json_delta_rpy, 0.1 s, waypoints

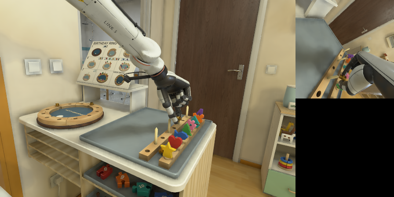R 675 -161 94, 3 -37 -93, 100 1 2, 9, tips 21 45 176, 22 86 178, 10 64 89, -15 61 80, -31 59 72. Base. Camera 53 -385 326, 84 49 -24, 51 -86 4

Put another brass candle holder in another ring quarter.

{"arm": {"position": {"x": 1.7, "y": 11.4, "z": 45.0}, "rotation": {"roll": 0.0, "pitch": 0.1, "yaw": 0.0}, "grip": 0.00, "thumb": {"thumb_x": 0.8, "thumb_y": 10.5, "thumb_z": -2.7}, "index": {"index_x": 1.2, "index_y": -9.5, "index_z": -2.9}, "middle": {"middle_x": -0.1, "middle_y": -0.8, "middle_z": 0.7}, "ring": {"ring_x": 0.1, "ring_y": -0.2, "ring_z": 0.0}, "little": {"little_x": 0.7, "little_y": -0.1, "little_z": 0.0}}, "base": {"forward": 0.1, "left": -0.1, "turn_left": 0.0}}
